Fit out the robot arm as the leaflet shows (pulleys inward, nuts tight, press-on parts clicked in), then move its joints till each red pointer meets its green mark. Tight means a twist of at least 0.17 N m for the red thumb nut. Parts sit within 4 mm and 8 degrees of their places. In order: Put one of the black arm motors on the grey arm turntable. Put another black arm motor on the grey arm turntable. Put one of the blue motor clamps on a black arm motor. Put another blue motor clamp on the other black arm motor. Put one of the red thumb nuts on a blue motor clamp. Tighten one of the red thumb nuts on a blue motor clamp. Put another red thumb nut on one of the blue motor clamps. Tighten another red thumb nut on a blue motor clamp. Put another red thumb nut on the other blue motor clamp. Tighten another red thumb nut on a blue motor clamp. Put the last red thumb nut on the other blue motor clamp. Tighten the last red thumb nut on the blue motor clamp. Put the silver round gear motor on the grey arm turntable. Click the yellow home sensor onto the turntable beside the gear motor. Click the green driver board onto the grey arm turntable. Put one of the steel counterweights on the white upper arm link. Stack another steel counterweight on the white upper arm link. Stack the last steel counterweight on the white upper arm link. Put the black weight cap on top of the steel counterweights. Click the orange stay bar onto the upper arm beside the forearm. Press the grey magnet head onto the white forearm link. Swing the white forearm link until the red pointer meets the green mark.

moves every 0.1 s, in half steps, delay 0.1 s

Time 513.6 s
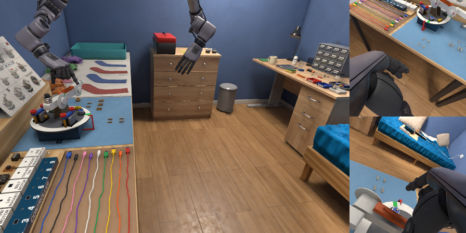C527 R376583489507600502598494484070t515488623i526603625m505544575r489540566l473537560e335511565 L514571554464581547540468586096t515512623i526395624m505394625r484394622l460398603e540523633

R453500537500498500500t500509501i499490500
R445506542500496500500t500511500i499491499
R444512543502492501500t500511500i499491500
R444518543503488502500t500511500i499491500
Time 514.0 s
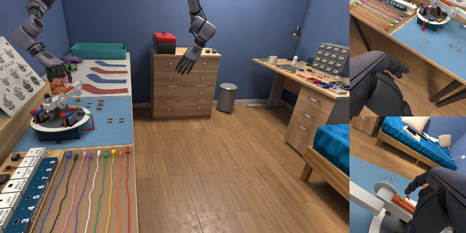C527 R366583497506600502599494486053t515499624i525591625m505543574r489540566l473537560e326499566 L514571554464581547540468586096t515512623i526395624m505394625r484394622l460398603e540523633

R446528540505482504500t500511500i499489500
R448536537505476506500t500511500i499489500
R454544533506470509500t500511500i499490500
R456550530506464512500t500508500i500495500
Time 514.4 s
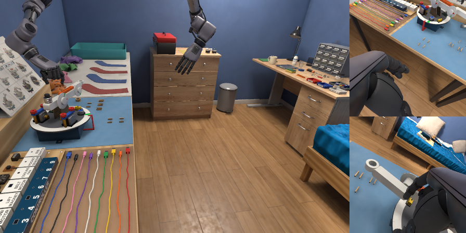C527 R354590506502600505600498501033t515512624i523578626m505543574r489540566l473537560e325497567 L514571554464581547540468586096t515512623i526395624m505394625r484394622l460398603e540523633

R462556529506460512500t500501500i500497500
R467558525507458515500t500501500
R471562526505458516500t500498500i500498500
R478564523503458517500t500505499i499493499m500500499r500501499l500500499
